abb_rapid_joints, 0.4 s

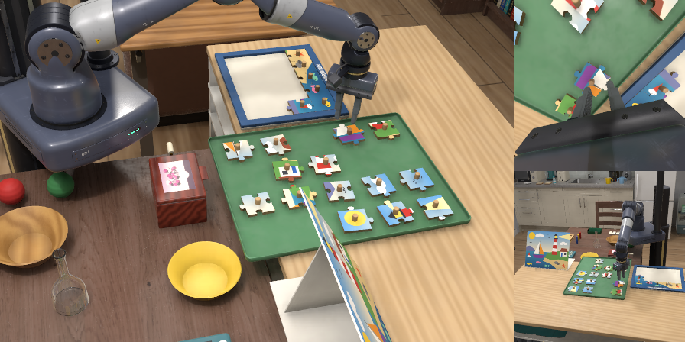R joints -60 76 35 -2 70 -57, 390 552 59, 1 -4 -100, -89 -46 1, 30. Torso joints 584. Base. Camera 1191 -486 1011, -55 51 -66, 66 75 3
MoveAbsJ [-59.8,76.2,35.3,-2.1,70.1,-56.6], vmax, fine, tool0;
g_MoveTo 29.6;
Set_torso [583.7];
Set_base [0.0,0.0,0.0];

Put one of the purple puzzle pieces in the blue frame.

MoveAbsJ [-58.0,77.7,34.1,0.4,68.2,-58.5], vmax, fine, tool0;
